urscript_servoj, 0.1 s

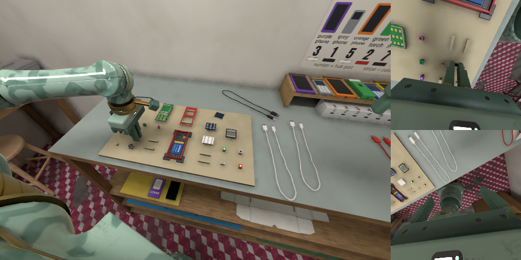R joints 143 38 -105 96 -98 121 -165, 471 -190 297, 0 0 -100, 0 -100 0, 110. L joints 103 85 -96 130 120 -105 4, 371 369 52, 0 1 -100, -96 -28 0, 8. Torso joints 253. Base. Head 28 47. Camera 173 38 437, 60 32 -73, 47 -88 0
servoj([2.4978, 0.6628, -1.8396, 1.6831, -1.7160, 2.1137, -2.8843]) # right
rq_move(0) # right
servoj([1.7945, 1.4823, -1.6745, 2.2675, 2.0946, -1.8320, 0.0753]) # left
rq_move(236) # left
set_torso([0.253])
set_base([0.000, 0.000, 0.0000])
set_head([0.4894, 0.8190])

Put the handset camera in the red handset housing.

servoj([2.4899, 0.6639, -1.8403, 1.6846, -1.7162, 2.1071, -2.8811]) # right
servoj([1.8434, 1.3157, -1.7374, 2.2264, 2.0842, -1.7954, 0.1821]) # left
rq_move(242) # left
set_torso([0.255])
set_base([0.000, 0.000, -0.0001])
set_head([0.4879, 0.8184])
